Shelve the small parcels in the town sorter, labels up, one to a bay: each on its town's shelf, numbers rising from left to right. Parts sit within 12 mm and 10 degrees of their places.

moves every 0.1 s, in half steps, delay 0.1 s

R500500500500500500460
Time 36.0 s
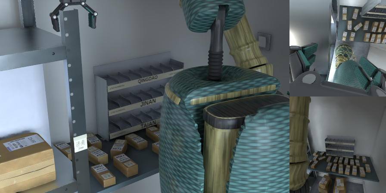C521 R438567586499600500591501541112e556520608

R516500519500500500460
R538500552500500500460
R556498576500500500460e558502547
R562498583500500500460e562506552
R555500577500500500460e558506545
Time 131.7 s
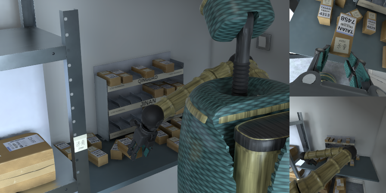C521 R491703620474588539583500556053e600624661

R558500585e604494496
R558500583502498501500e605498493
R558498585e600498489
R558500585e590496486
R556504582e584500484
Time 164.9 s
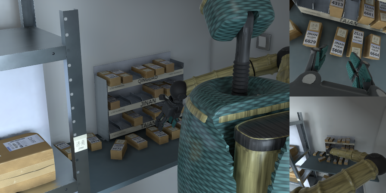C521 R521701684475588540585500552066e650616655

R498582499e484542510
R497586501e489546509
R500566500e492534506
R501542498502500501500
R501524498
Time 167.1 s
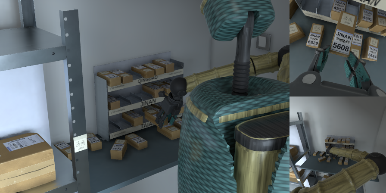C521 R520694684474588539584501555053e650614655

R473414487501492498500e487460496
R474430490e490466497
R479444494500496500500e488476498
R487464496e494484498
Re498492499
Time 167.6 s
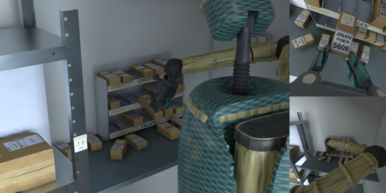C521 R513674681473588538581500559053e647604653

R499496497
hold
hold
R472508535
R444516573e442510518
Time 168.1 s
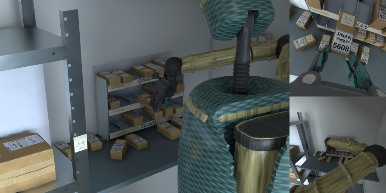C521 R512673682472588538581500559053e647603653

R433518588e431516521
R438512586e434516517
R448504572e441512513
R457504558e451512510
R462506547e460508507
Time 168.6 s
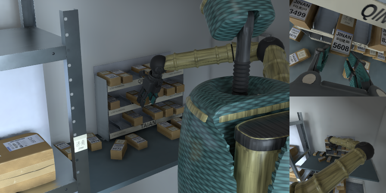C521 R496677703473589537581500559053e629606658

R469506539e469510505
R482504524
R493504510
R497504503
hold
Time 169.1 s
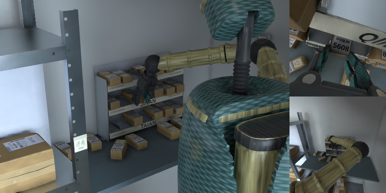C521 R491678711472588538581500559053e622608659

hold
hold
R500500500500500500500
hold
hold
hold
R498500499500500500521
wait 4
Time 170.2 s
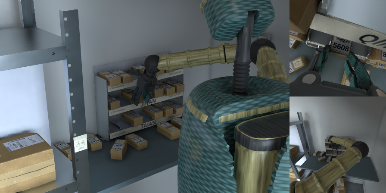C521 R491678711472588538581500559053e621608659

hold
hold
hold
R501498498
R515490478
R532482449e542484492
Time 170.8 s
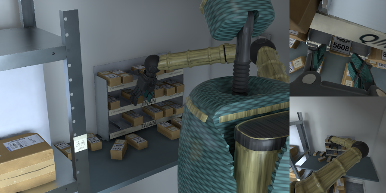C521 R491678710472588538581500559074e621608659

R533496428500498500500e544492493
R520522420e530504497
R507546423498498499500e515512500
R498558426e503516503
R495562427498498499500e490520505
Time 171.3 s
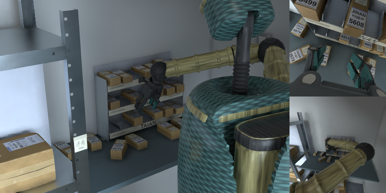C521 R497683691471588538580500560074e630607658

R495562429e486522506
R494558438500498500500e486524506
R495548448e490522505
R498538460498498499500
R498530466
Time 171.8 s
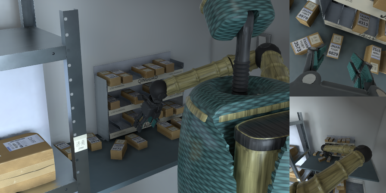C521 R496698674471588537579500561074e627613660

R498516480
R499506491
hold
R500500500
hold
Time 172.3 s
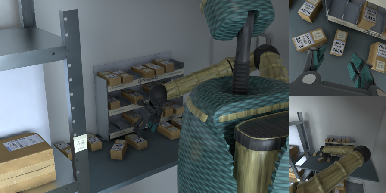C521 R496702671471588537579500561074e626615660

hold
hold
R500500500
hold
R500500500
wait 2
R497542501e492526504
R497582503e483550507
R497586501502500501500e487548507
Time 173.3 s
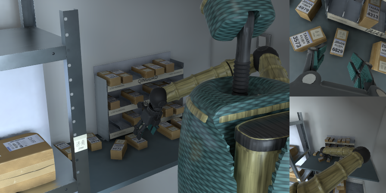C521 R495708671471589537579500561074e625617660

R500564500e486536504
R501542498e495526503
R501524498
R501514498
hold
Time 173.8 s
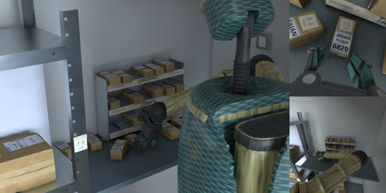C521 R495722671471588537579500561074e623626661

hold
hold
R500500500500500500460
R500500500500500500460
R501498498500500500460
hold
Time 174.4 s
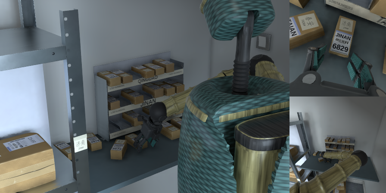C521 R495722672471588537579500561074e622626661

R498500499500500500460
R498500499500500500460
R500494500500500500490
R500462500500500500490
R500426500500500500490e512460495
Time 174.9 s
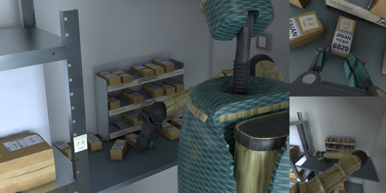C521 R495720671471588537579500561053e623626661

R500404500e519450493
R505402504e519448491
R521408519500502500500e537452488
R540420533e555460485
R557434545498502499500e566470483
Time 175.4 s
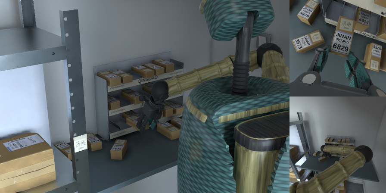C521 R499695674471588538579500561053e629613659

R564442549e569480481
R566448552e569484479
R566450552e565486478
R559456545501502498500e556488480
R549462538e545490483
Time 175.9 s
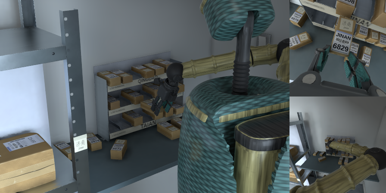C521 R516680688471588537580501560053e648607654

R537468530e536494486
R529476521
R515486511
R505496504
hold
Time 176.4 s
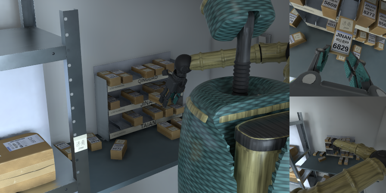C521 R525674694472589537580500560053e657605650

hold
R474506532
R448514566501500503500e440508523
R436518579e429512526
R441512576502500501500e428512524
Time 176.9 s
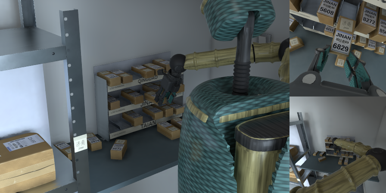C521 R517676703472589537580500560053e651606653

R457506558e445508516
R471504539e464504510
R482506524e479506506
R487506515
R494504506
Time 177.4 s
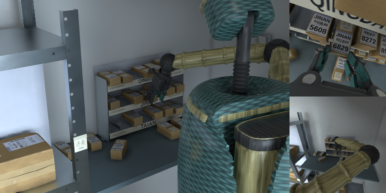C521 R508678716472588538580500560053e637608657

hold
hold
R500502500498500499510
R498502499500500500509
hold
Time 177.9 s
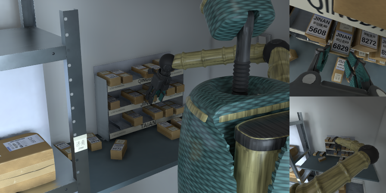C521 R508679717472588538580500560056e636608657

hold
R510498486
R529496461
R545494470e548496488
R551494510e543508490
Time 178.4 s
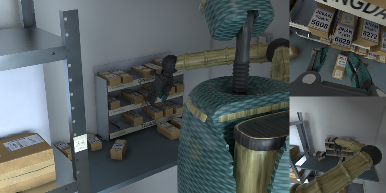C521 R512679712472588538580500560062e640608656

R532502545498500499500e518512497
R496508561e479512508
R473506554e459506512
R472500535e464502510
R484498518e479506506
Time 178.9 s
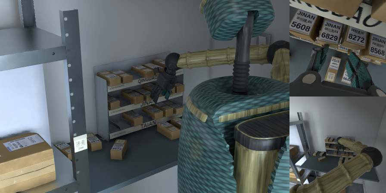C521 R514679724472588537580500560062e641610656

Re493502502
hold
hold
hold
hold
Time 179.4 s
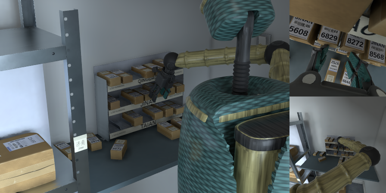C521 R513679725472588538580500560062e638610657

R520486475500500500512
R543478450500502500500e558486482
R566494449500504500500e574498479
R576522463500504500500e574512479
R578548478498506499500e569520479
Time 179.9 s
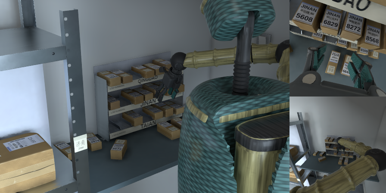C521 R522677717472588539581500558074e649609654

R576556486498506499500e560526481
R574558489500504500500e561530479
R570554490500504500500e555528479
R561548492498504499500e543522482
R550544493499504497500e534518485
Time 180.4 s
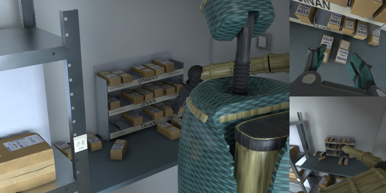C521 R542691713474588540584500554074e666615648

R540534493501504498500
R531524495
R518512497500502500500
hold
hold
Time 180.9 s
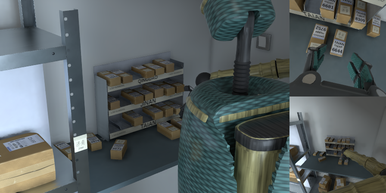C521 R553700712475588540585500552074e674619645

hold
R500540500500498500500
R499580502500496500500e489530509
R497586501e486536510
R498564499e494528506
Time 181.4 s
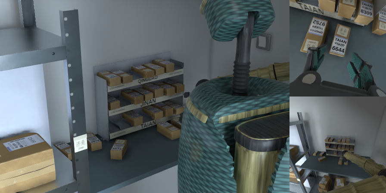C521 R552711713475588540585500553074e672622646

R501540496
R499524496
R498512499
hold
hold
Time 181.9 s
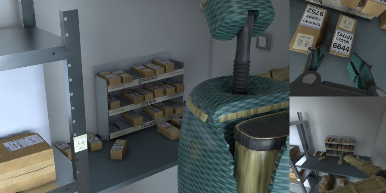C521 R552720713475588540585500553074e671626647

hold
hold
R501500498500500500460
R501500498500500500460
R498498499500500500460
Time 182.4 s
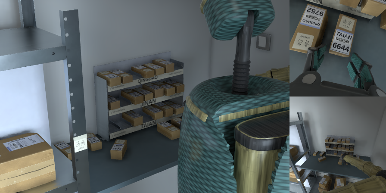C521 R552720713475588540585500553070e671626647

R498498499500500500460
R498498499500500500490
R500498500500500500490
R500492500500500500490
R498458499
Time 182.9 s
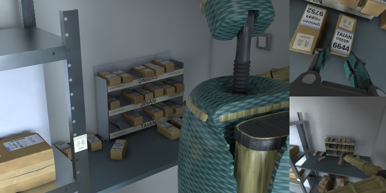C521 R552720713475588540585500553053e671626647

R495422496
R474414482500498500500e499470497
R448434465500496500500e479478508
R425466452500494500500e456484520
R416490447500494500500e446490525
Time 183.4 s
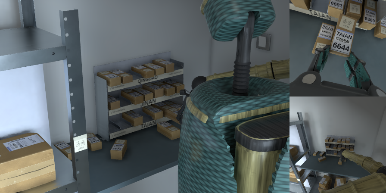C521 R545703707474588539584500555053e670620647

R420504446502494501500e442498526
R431504453502494501500e452500521
R444502464
R458502472499496502500
R478500485
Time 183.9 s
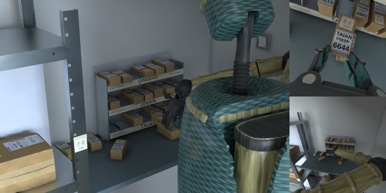C521 R526704695473588538581500559053e656618653

R494500494
hold
hold
R472506535
R447514571e437514522
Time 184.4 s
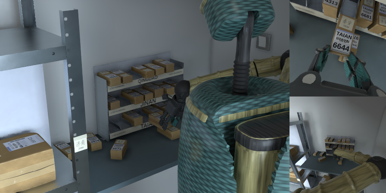C521 R524704695472588538580500560053e654618654

R435516587e423518524
R439512584e425514521
R452506567e439510515
R464504550e453510511
R475504532
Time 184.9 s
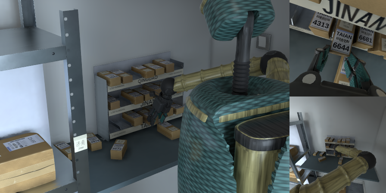C521 R509708716472589537580500560053e635621659

R486506519
R495504509
hold
hold
R498502499500500500510
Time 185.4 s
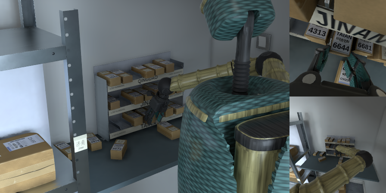C521 R506708719472588538580500559053e630622660

R498502499500500500509
hold
hold
R511498485
R529496461
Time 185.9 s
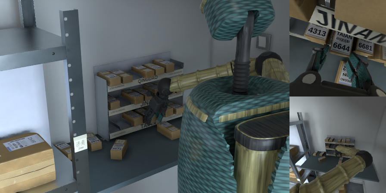C521 R506709719472588538580500559062e630623660

R545494470e549496490
R553496512e545504491
R537504543e525508495
R504508549e493508502
R484508539e470508508
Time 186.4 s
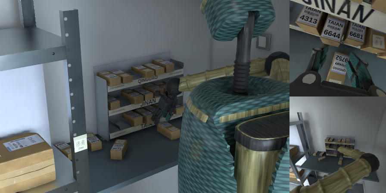C521 R516709720472588538580500559062e640622658

R482502524e473504506
R490498514e484502504
hold
hold
hold
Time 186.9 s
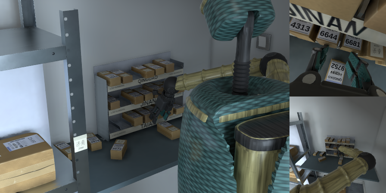C521 R513709725472588538580500559062e635623659

hold
hold
R518486474500500500511
R536472450e552482487
R549468438500502500500e564480482
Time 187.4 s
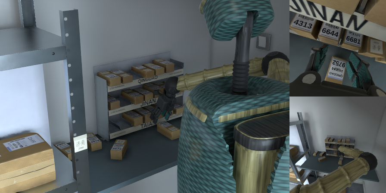C521 R516708722472588538580500559072e638622659

R552474434500504500500e565484480
R552480434498504499500e565488478
R553484437498504499500e561488477
R547486443e557494478
R538490453499502497500e545500483
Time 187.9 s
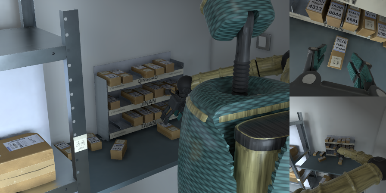C521 R530702704473588539582500557073e656618653

R530492463499502497500e534496485
R523494472
R514496483
hold
hold
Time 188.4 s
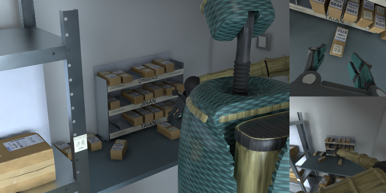C521 R537700697474588539583500556073e665617649

R498500499
R499506497
R498542499
R497578503e486536510
R497582501
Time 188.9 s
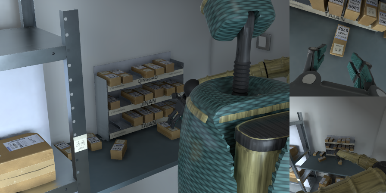C521 R536706697474588539583500556073e664618650

R500564500
R501540498
R499522497
R499510497
hold
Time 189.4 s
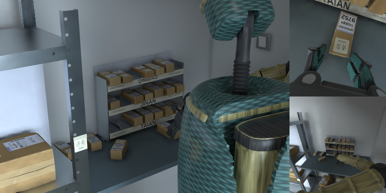C521 R536719697474588539583500556073e661625652

hold
R500498500
R500498500500500500460
R500500500500500500460
R498500499500500500460
R498500499500500500460
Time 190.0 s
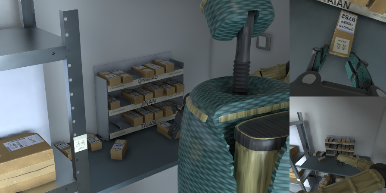C521 R536720697474588539583500556053e661625652

R498494499500500500490
R500460500500500500490
R500422500502500501490e520472489
R499400497e521464488
R500396500500500500500e519458487
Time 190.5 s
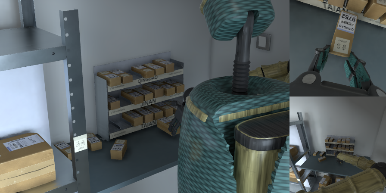C521 R536711697474588539583500556053e662622651

R510398509e524462484
R521402519500498500500
R535408528500498500500
R544414534
R545416537500498500500e537482476
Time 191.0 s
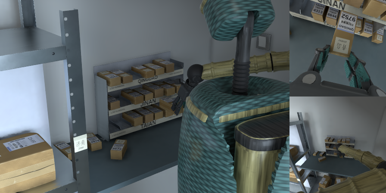C521 R541684701473588539582500557053e670612646

R548416540e537486476
R550418541e534488477
R550418541501498498500e527484479
R547420538e525486480
R547420538
